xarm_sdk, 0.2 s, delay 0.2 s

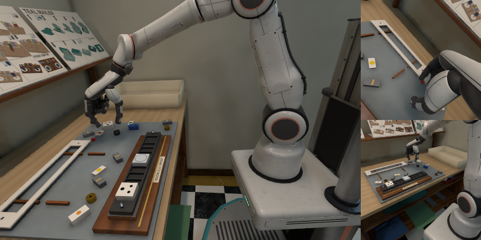R 662 -146 111, -1 0 -100, 98 22 -1, 33, tips 21 29 176, 22 104 178, 9 62 105, -14 57 94, -30 55 85. Base. Camera 371 519 429, 1 -90 -45, -100 2 -6
arm.set_servo_cartesian([662.5, -146.2, 111.2, -179.7, -0.3, 102.8])
arm.set_gripper_position(204)
arm.move_thumb(21.1, 29.1, 176.4)
arm.move_index(21.6, 104.3, 178.2)
arm.move_middle(8.8, 61.9, 105.2)
arm.move_ring(-13.9, 57.0, 93.6)
arm.move_little(-30.1, 55.2, 84.8)
base.move(0.0, 0.0, 0.0)

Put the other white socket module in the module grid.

arm.set_servo_cartesian([705.4, -240.3, 109.1, -180.1, 0.1, 108.5])
arm.move_thumb(21.3, 28.9, 176.4)
arm.move_index(21.5, 103.8, 178.2)
arm.move_middle(8.6, 62.3, 105.2)
arm.move_ring(-14.0, 57.6, 93.0)
arm.move_little(-29.7, 55.2, 84.8)
